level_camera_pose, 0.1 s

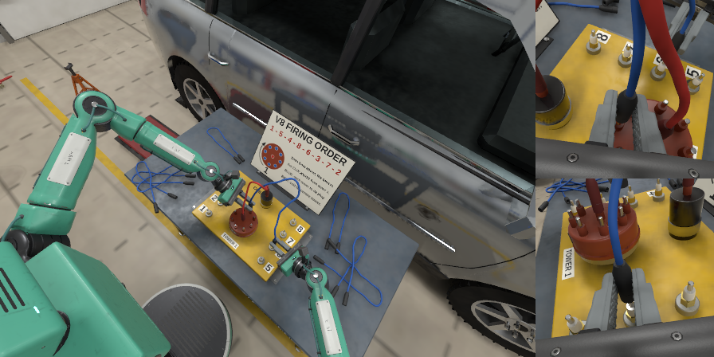R 79 901 273, -61 36 70, 75 -1 66, 15. L -20 854 403, 73 59 -35, -43 0 -90, 15. Base. Camera 1023, 5 85 53, 100 -6 0
R520725318439536570575499566015 L495714351573559465457500410015 B500500500

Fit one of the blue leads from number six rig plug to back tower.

R520727319439535571575499566000 L495716351574558465457500410000
